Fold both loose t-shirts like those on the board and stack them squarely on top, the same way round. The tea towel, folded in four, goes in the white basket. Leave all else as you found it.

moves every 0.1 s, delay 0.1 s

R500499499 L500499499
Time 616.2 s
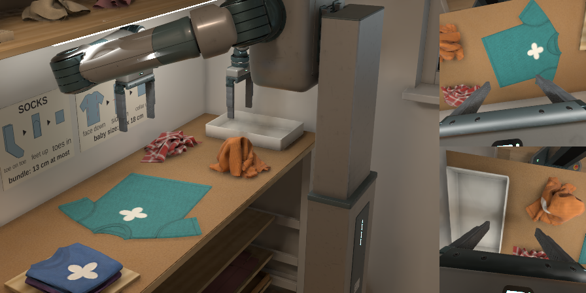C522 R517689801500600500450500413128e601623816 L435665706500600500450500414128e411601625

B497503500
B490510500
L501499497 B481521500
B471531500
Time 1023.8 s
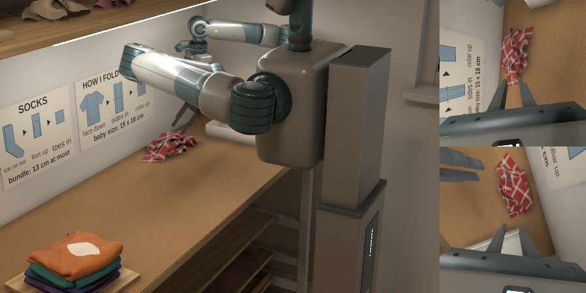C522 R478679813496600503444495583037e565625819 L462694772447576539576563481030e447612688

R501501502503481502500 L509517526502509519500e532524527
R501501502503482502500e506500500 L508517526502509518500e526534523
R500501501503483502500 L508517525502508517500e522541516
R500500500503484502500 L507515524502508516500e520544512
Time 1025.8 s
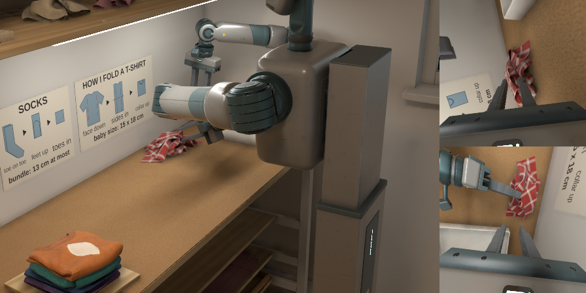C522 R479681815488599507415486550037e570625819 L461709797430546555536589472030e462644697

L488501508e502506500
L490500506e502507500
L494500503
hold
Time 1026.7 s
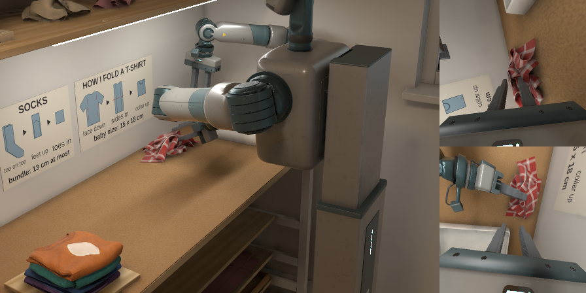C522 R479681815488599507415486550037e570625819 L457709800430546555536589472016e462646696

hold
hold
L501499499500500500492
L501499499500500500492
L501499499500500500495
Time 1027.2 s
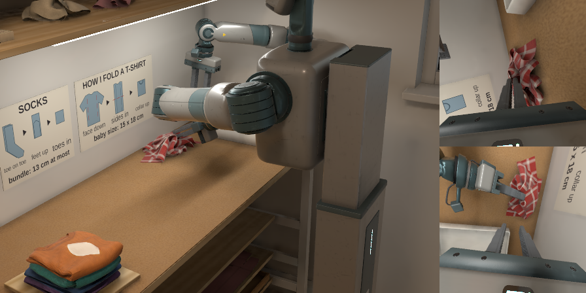C522 R479681815488599507415486550037e570625819 L457709800430546555536589472006e462645696

hold
hold
hold
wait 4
L501492497499500498500
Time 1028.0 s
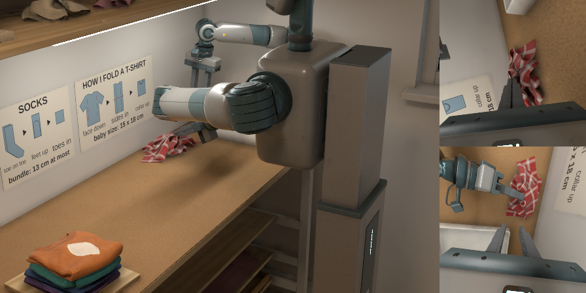C522 R479681815488599507415486550037e570625819 L457709800430546555536589472001e462645696

L501486495498500495500
L500479493496501492500
L499478491494501490500
L499477490493501489500
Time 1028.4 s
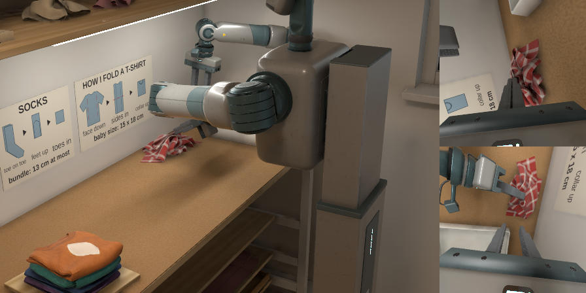C522 R479681815488599507415486550037e570625819 L457704798434553554542585468001e458640695

L500478489493500487500
L500480488492499485500
L500481486491499483500
L499482485490499482500
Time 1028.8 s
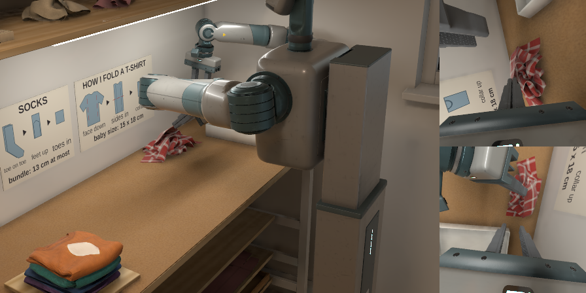C522 R479681815488599507415486550037e571625819 L457697795444568548556573461001e451634691

L499482483490499481500
L499483482490499481500
L499484482490499482500
L499487482490498482500
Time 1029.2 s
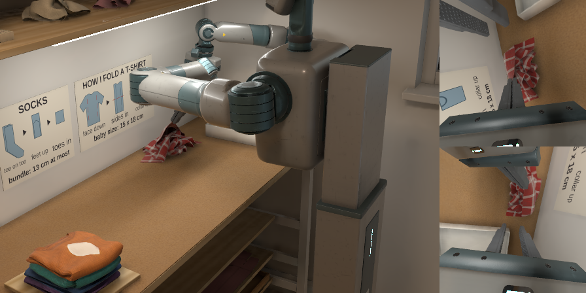C522 R479681815488599507415486550037e571625819 L457692789461584538570554454001e446629687

L498489482491498483500
L498491482492498484500
L498493483493499486500
L498495484493499487500
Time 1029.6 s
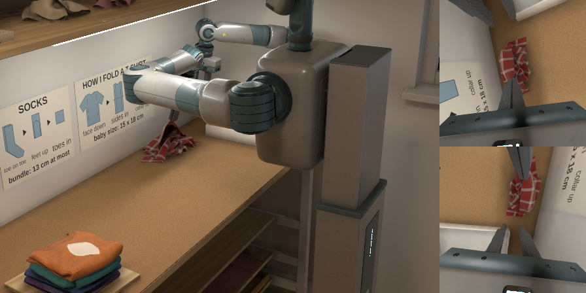C522 R479681815488599507415486550037e571625819 L456689785476592529579537451001e443627685

L497497486494499489500
L499498490496500493500
L500499495498500497500
hold
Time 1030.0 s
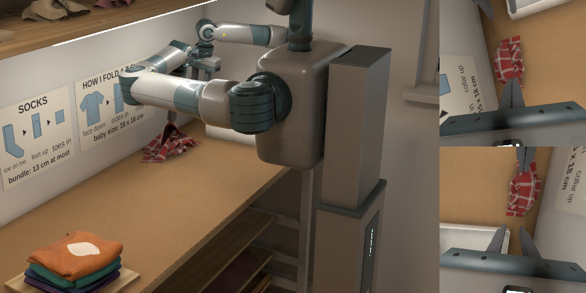C522 R479681815488599507415486550037e571625819 L455688781487596523583524449001e441628683

hold
hold
R499506499500499499497
R498515498499499498500
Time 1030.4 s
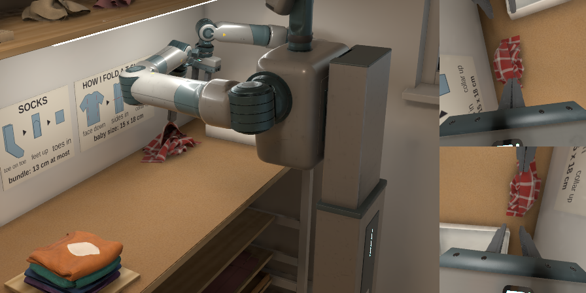C522 R479681815488599507415486550034e570626819 L456688781487596523583523450001e441628683

R497524498498500497500
R497529498498500497500
R496533498498500496500
R497538498499500495496
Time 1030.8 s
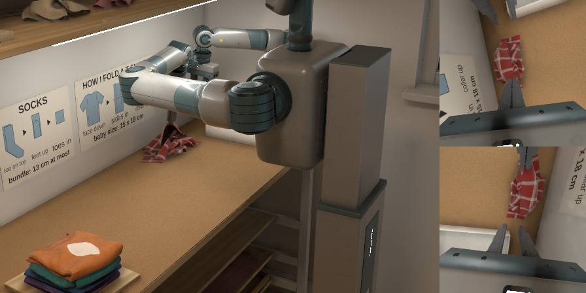C522 R478691814492600503414491550034e568629819 L455689781487596523583524449001e441628683

R496538498498500495500
R497540499498500495500
R498539499498500496500
R498539499499500497500e485515496
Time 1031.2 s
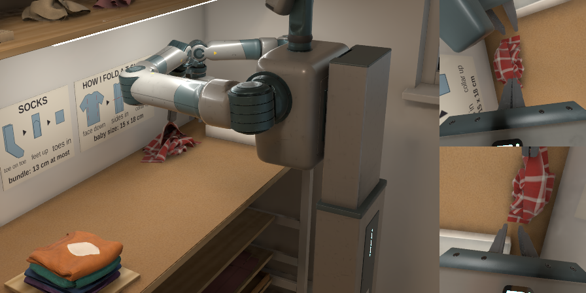C522 R476705814498600501413498550030e563635817 L455689781487596523583524450001e441628683

R499536498499500498500e489514496
R499534498e492512497
R499529499e494512497
R499524499
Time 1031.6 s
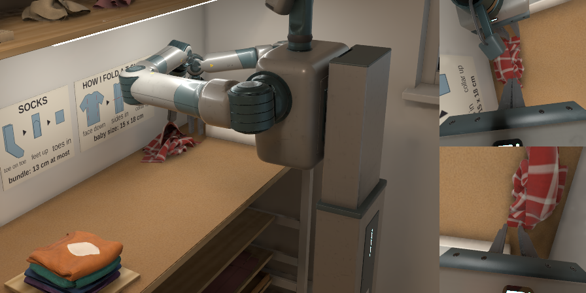C522 R476717814500600500413500550030e560639816 L455689781487596523583524450001e441628683

R499514499
hold
hold
hold
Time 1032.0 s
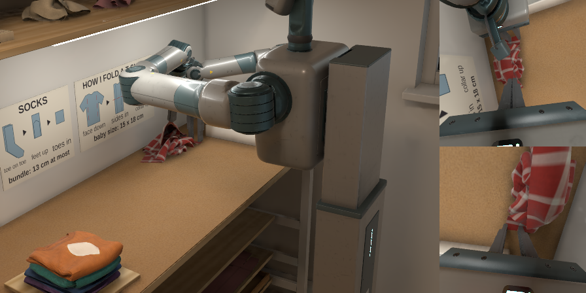C522 R475721814500600500413500550030e560641816 L456688781487596523583524450001e441628683

R501499499
R501500499
R500501499
R500502499
R500503498
R501503498
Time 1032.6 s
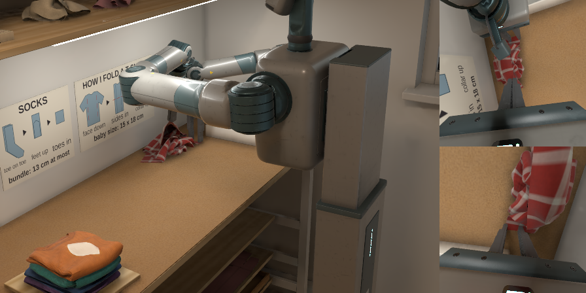C522 R475722814500600500413500550030e560641816 L455689781487596523583524450001e441628683

R501503499
R500502499501500500497
R500502499501500500504
hold
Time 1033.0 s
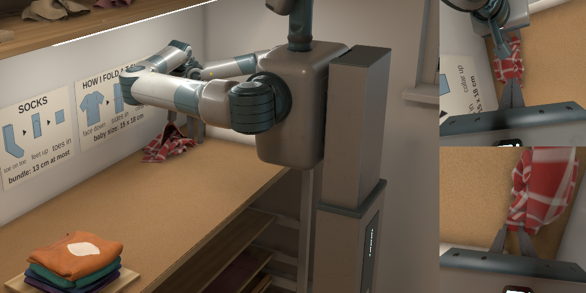C522 R475723814500600500413500550024e560642816 L456688781487596523583524450001e441628683

hold
hold
R501502499500500500505
hold
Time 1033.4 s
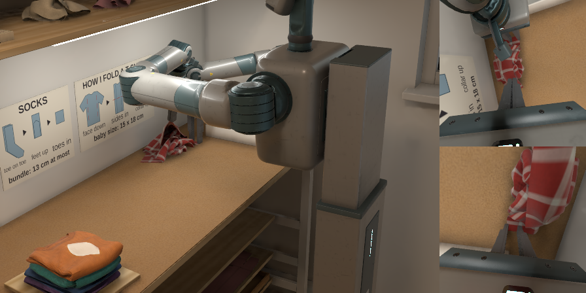C522 R475723814500600500413499550021e560642816 L456688781487596523583524450001e441628683

R501502499500500500505
hold
R501501499500500500505
hold
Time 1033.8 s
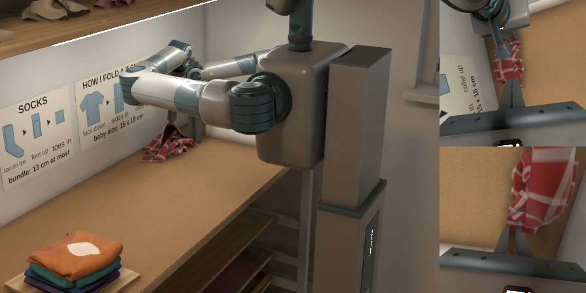C522 R475723814500600500413500550013e560642816 L456688781487596523583524450001e441628683

R500502499500500500490
R500502499500500500494
R500501499
hold
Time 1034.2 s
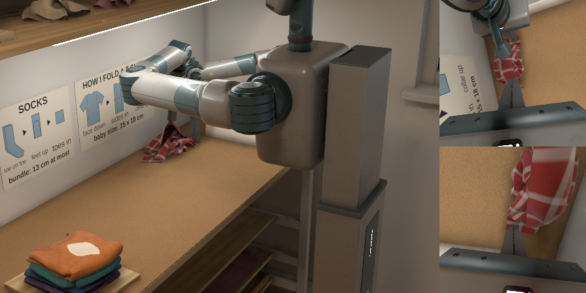C522 R475723814499600500413500550003e560642816 L456688781487596523583524450001e441628683

R501501499500500500495
R501502499
hold
R501501499
hold
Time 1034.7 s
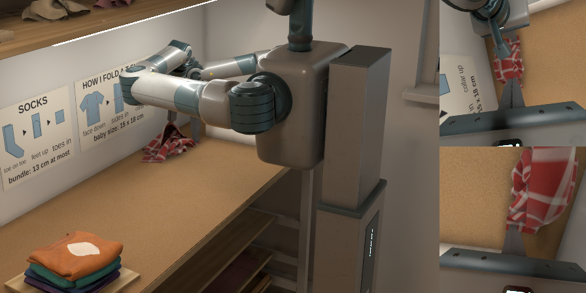C522 R475723814499600500413500550000e560642816 L455688781487596523583524450001e441628683

hold
R501502499
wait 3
R501498499
R501497498
R501496498501500499500
R500494498
R500494499
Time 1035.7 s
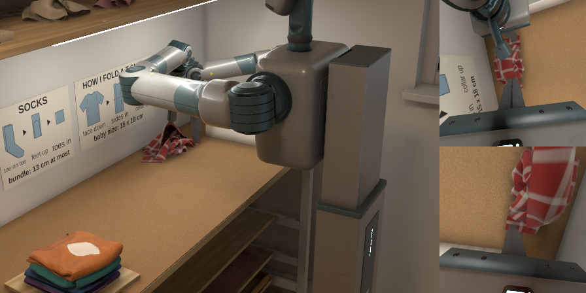C522 R475723814500600500414500550000e560642816 L455689781487596523583524449001e441628683

R500494499500500500514
R500496500
R499496501500500500529
R498497502
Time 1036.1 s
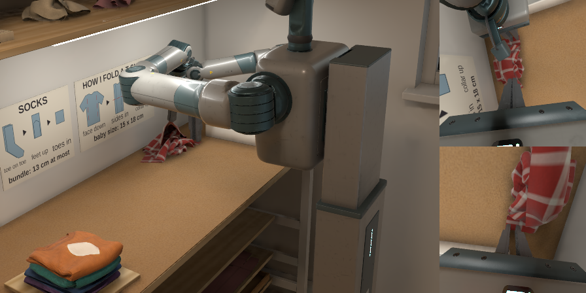C522 R475721815500600500413500550029e560641816 L455688781487596523583524450001e441628683

R496497502500500500513
hold
R497498501
R499500500
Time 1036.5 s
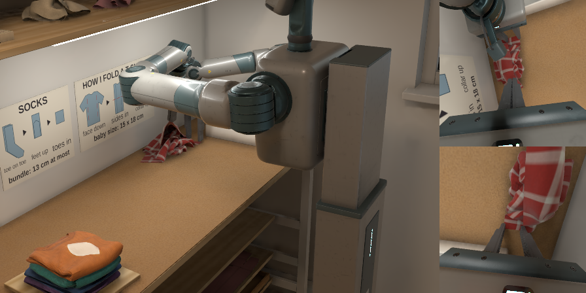C522 R474721815500600500413500550042e558641816 L455688781487596523583524450001e441628683

R500501500
R500503499
R501504499
hold
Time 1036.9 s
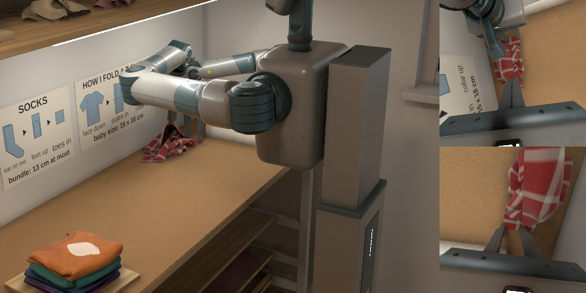C522 R474722816500600500414500550042e558641815 L456688781487596523583524450001e441628683

R501501499
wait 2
R500499499
R500501498
R500502498
R500503498
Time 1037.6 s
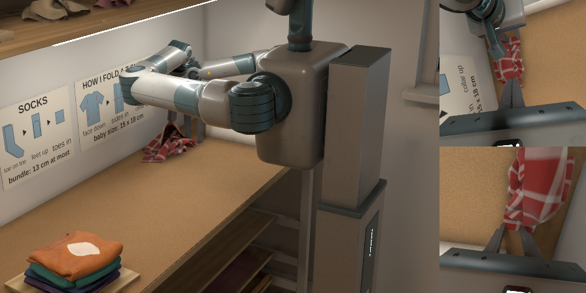C522 R474723816500600500413500550042e558642815 L455688781487596523583524450001e441628683

R501503499
hold
R501502499
hold
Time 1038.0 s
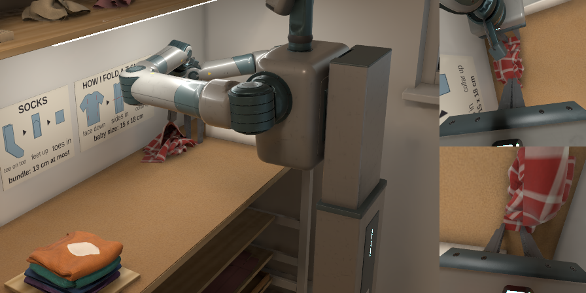C522 R474723816500600500413500550042e558642815 L456688781487596523583524450001e441628683

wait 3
R501501499
R501501499501500499495
hold
hold
R501502498
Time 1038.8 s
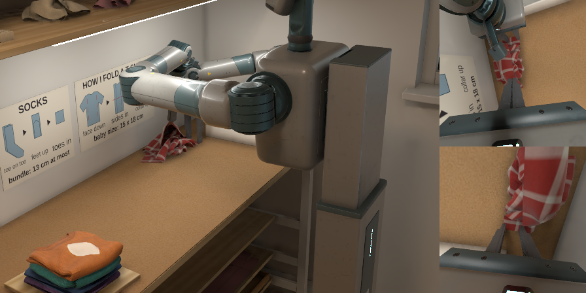C522 R474723816500600501414500550037e558642815 L455689781487596523583524450001e441628683

hold
hold
R501502499500500500496
hold
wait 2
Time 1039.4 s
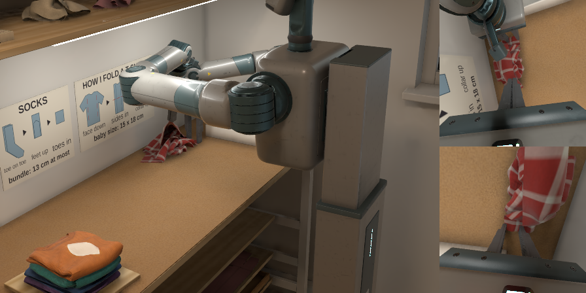C522 R474723816500600501414500550034e558642815 L456688781487596523583524450001e441628683

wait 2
R501501499500500499495
hold
R501502498
hold
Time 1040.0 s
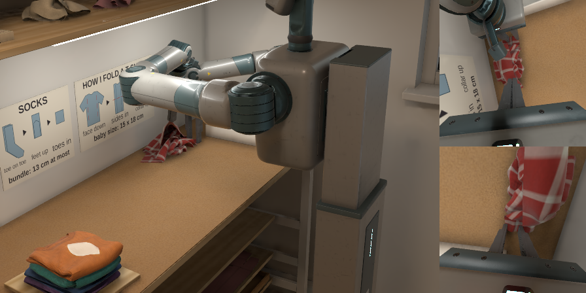C522 R474723816500600500414500550030e558642815 L455688781487596523583524450001e441628683

hold
hold
R501502498500500500496
hold
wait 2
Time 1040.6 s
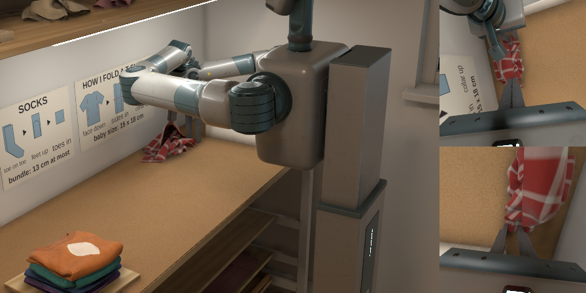C522 R474723816500600500414500550027e558642815 L456688781487596523583524450001e441628683

R501501499
hold
R501502499500499499496
hold
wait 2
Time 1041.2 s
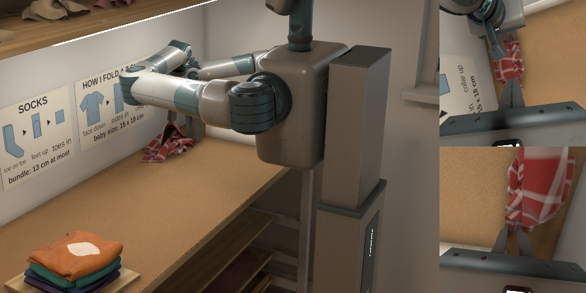C522 R473723816500600500413500550024e558642815 L455688781487596523583524450001e441628683

hold
R502501498
R502502498500500500495
hold
R501502498500500500490
hold
R501501499500500499509
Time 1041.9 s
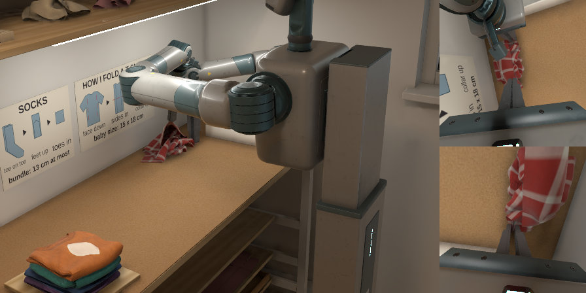C522 R474723816500600500413500550012e558642815 L456688781487596523583524450001e441628683

hold
hold
R501502499500500500495
hold
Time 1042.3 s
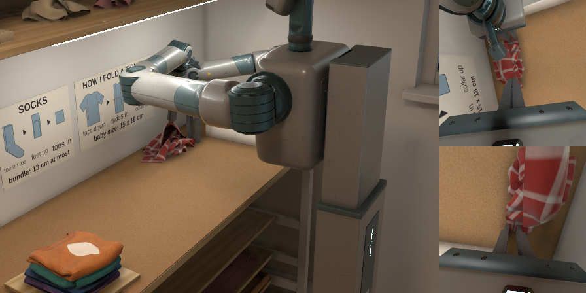C522 R474723816500600500413500550020e558642815 L456688781487596523583524450001e441628683

hold
hold
R501501499
R501501499501500499497
R501502499501500499497
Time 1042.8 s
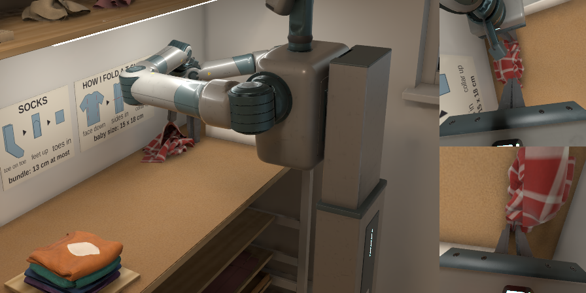C522 R474723816500600500413500550013e558642815 L456688781487596523583524450001e441628683

hold
hold
hold
hold
R501501499500500500493
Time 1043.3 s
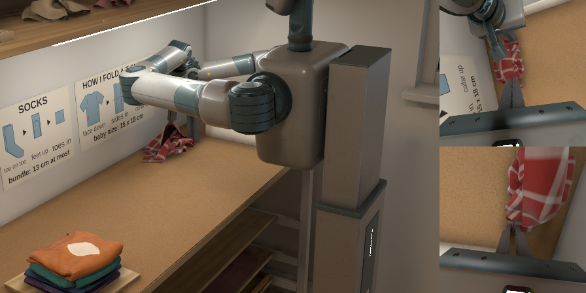C522 R473723816500600501413500550013e558642815 L456688781487596523583524450001e441628683

R501502499500500500493
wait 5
R501501499
hold
R501502499
hold
hold
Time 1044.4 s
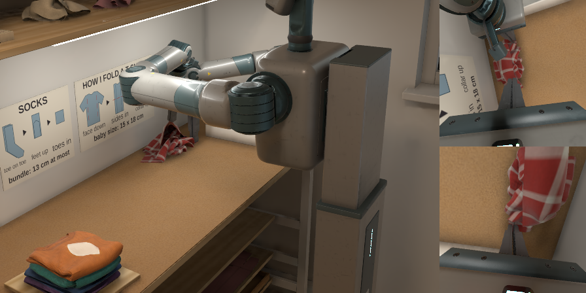C522 R474723816500600500413500550004e558642815 L456688781487596523583524450001e441628683

R501501499
hold
R501502499
hold
hold
hold
R501501499
hold
R501502499
hold
hold
hold
R501501499
hold
R501502499
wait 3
R501501499
hold
R501502499
hold
hold
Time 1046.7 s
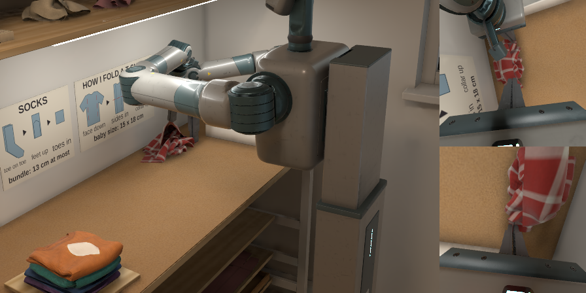C522 R474723816500600500413500550004e558642815 L456688781487596523583524450001e441628683

hold
R501501499
hold
R501502499
hold
hold
R501501499
hold
R501502499
hold
hold
hold
R501501499
hold
R501502499
hold
hold
R501501499
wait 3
R501493497 L498496494499500499500
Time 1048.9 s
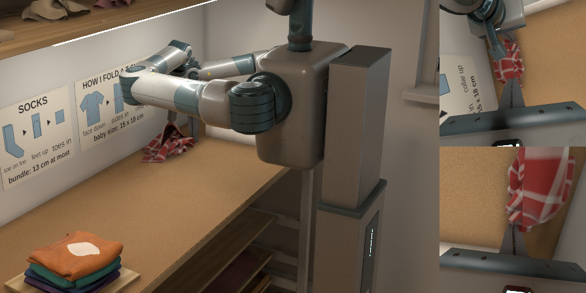C522 R474723816500600500413500550004e558642815 L456688781487596523583524450001e441628683

R500485496 L496493489497500498500
R499476494500500500495 L494490484496499497500
R498470492 L495489481495499496500
R499467491 L495488478494499496500
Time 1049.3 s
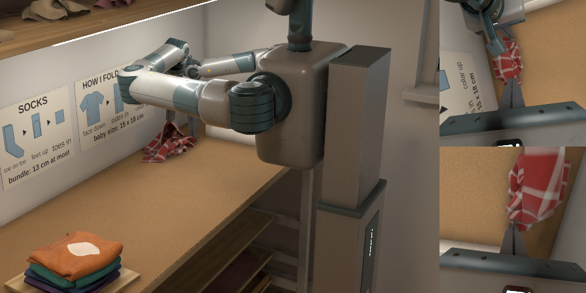C522 R473718815500600500413500550002e558641816 L454687778489597520584520449001e440627682

R499465490 L495488476493499496500
R499465489 L495488474492499496500
R499464487 L495488472492499496500
R500464484 L495487470492499495500
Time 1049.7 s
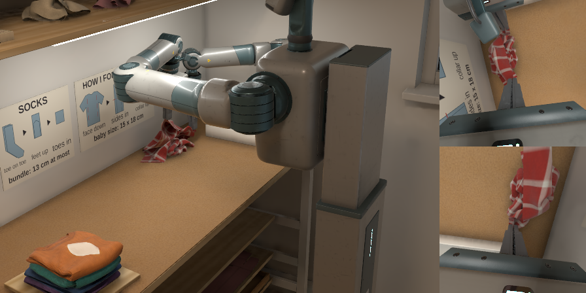C522 R473707812500600501413500550002e558636816 L452683770493599512585512449001e438624679

R500465483 L496487468492499495500
R500468481 L496488466493499495500
R501471479 L496489465494499496500
R502473476 L497490462
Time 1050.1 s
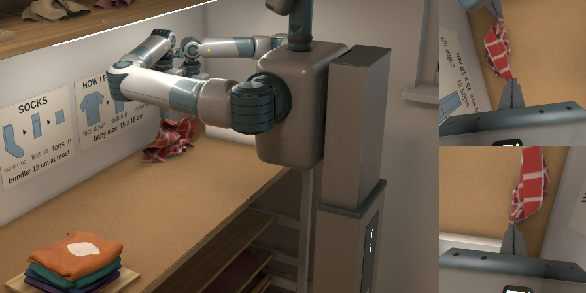C522 R473695805500600500413500550002e557631817 L450678758499600502586502449001e433622673

R504474473 L498490460497499499500
R507474468 L500490457
R509475465 L503489455e479494468
R512477462e497494500 L505490453e479487464
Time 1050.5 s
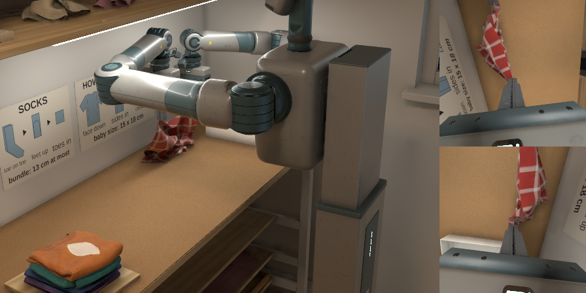C522 R475686796500600501413499550002e556628817 L450675744500600500587500450001e426621663

R513478459e495491500 L507490452e480486464
R515480457e496492500 L508491451
R516482457 L510492451
R517483457 L510493452
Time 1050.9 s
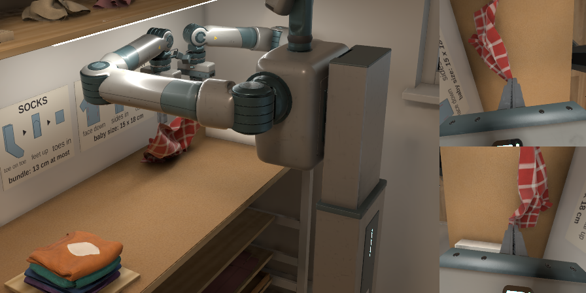C522 R479680784500600501413499550002e556626817 L452673730499600500587501450001e421617654

R518485458 L511494454
R518487460 L511496457
R518489462 L512497460
R518491465 L513498463
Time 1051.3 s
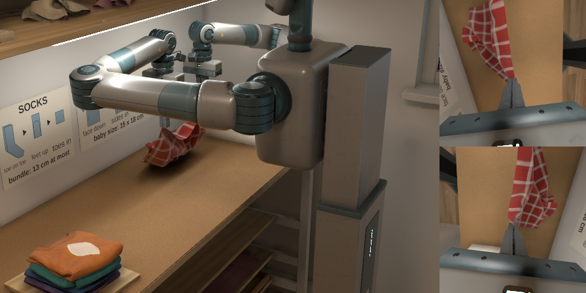C522 R485675769500600501413499550002e553623817 L456671714500600500587501450001e415616640

R518492467 L513499466
R518493469 L513499468
R517494470 L513499470
R517495472 L513499472
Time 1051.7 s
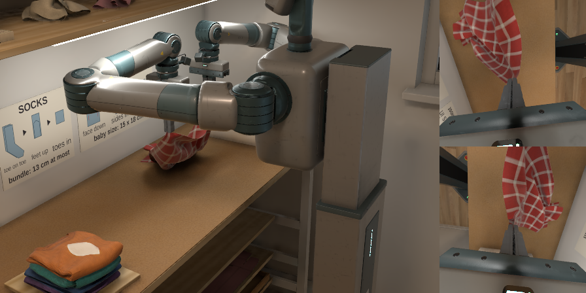C522 R491673759500600501413500550002e551622816 L460671704500600500587500450001e414617635

R516496474e492494499 L513499475
R516496477 L512500478
R514497480 L511499481
R510498486 L507499487
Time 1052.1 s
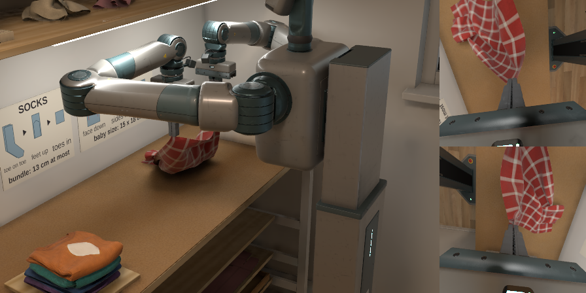C522 R496672750500600501413500550002e548620815 L465671695500600500587500450001e413617630

L504499493
hold
hold
hold
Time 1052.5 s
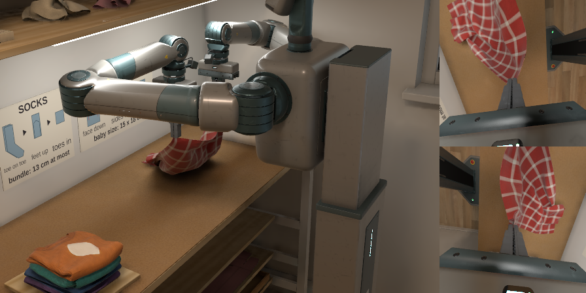C522 R498672749500600500413500550002e547620815 L465671694500600500587500450001e413616629

hold
hold
hold
hold
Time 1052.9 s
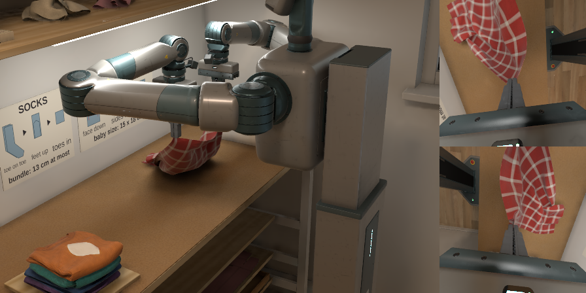C522 R498672749500600500413500550002e547620815 L465671694500600500587500450001e413616629

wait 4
B499500500
B493500500
B481500500
B467500500
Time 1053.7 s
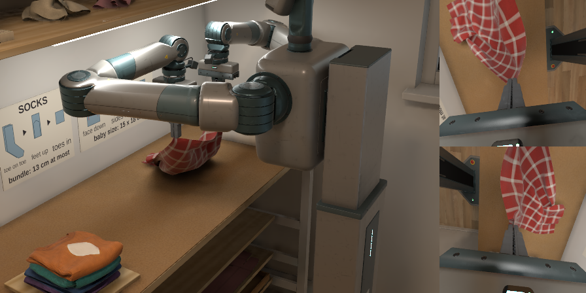C522 R498672748501600500413500550002e550620814 L466671693500600500587499450001e415616628

B454500500
B444500500
B437500500
B434500500
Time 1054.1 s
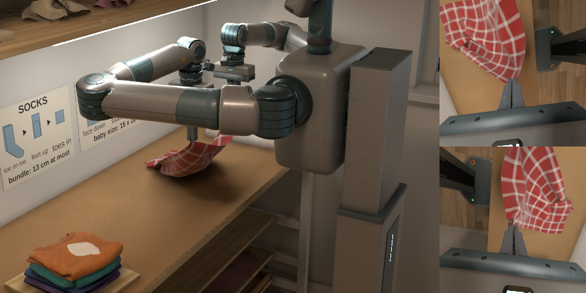C522 R516671738500600500413500550002e568620803 L484671683500600500587500450001e434616617

B433500500
B435500500
B439500500
B447500499
